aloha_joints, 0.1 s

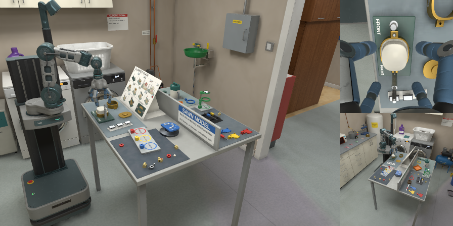R joints -32 -39 -4 117 0 66 28, 297 373 1005, 1 1 -100, 73 69 1, 99, tips 0 -59 157, 58 0 157, 0 59 157, -58 0 157. Torso joints 570. Base. Camera 1830 -101 1667, -74 51 -44, 55 83 3
[-0.561, -0.686, -0.068, 2.039, 0.004, 1.154, 0.483, 0.62, 0.000, -0.059, 0.157, 0.058, 0.000, 0.157, 0.000, 0.059, 0.157, -0.058, 0.000, 0.157, 0.570, 0.000, 0.000, 0.000]

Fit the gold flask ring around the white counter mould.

[-0.612, -0.746, -0.193, 2.016, 0.103, 1.178, 0.455, 0.63, 0.000, -0.060, 0.157, 0.060, 0.000, 0.157, 0.000, 0.060, 0.157, -0.060, 0.000, 0.157, 0.570, 0.000, 0.000, 0.000]
